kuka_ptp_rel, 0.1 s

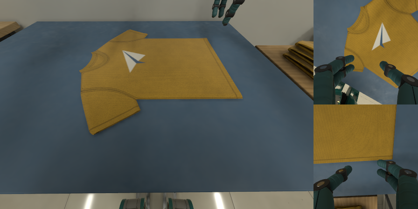R joints 84 38 -63 49 82 -90 28, 613 -213 118, 0 1 -100, 100 0 0, 55, tips 0 -39 146, 12 33 147, -12 33 147. L joints 92 52 -68 97 -85 94 10, 467 131 211, -1 0 -100, 58 -82 0, 56, tips 0 40 146, 12 -33 147, -12 -33 147. Torso joints 484. Base. Head 0 55. Camera 180 0 228, 57 0 -82, 0 -100 0

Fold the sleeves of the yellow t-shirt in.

R: PTP_REL {A1 -0.21, A2 -0.53, A3 -0.05, A4 -0.87, A5 -0.21, A6 0.43, A7 -0.42}
R: GRIP(44.7)
R: SET_thumb({thumb_x 0.0, thumb_y -1.6, thumb_z 0.0})
L: PTP_REL {A1 -0.74, A2 -0.65, A3 -0.72, A4 -2.63, A5 -0.88, A6 -0.66, A7 1.24}
L: GRIP(45.8)
L: SET_thumb({thumb_x 0.0, thumb_y -3.1, thumb_z -2.0})
L: SET_index({index_x 0.0, index_y 6.1, index_z -2.0})
L: SET_middle({middle_x 0.0, middle_y 6.1, middle_z -2.0})
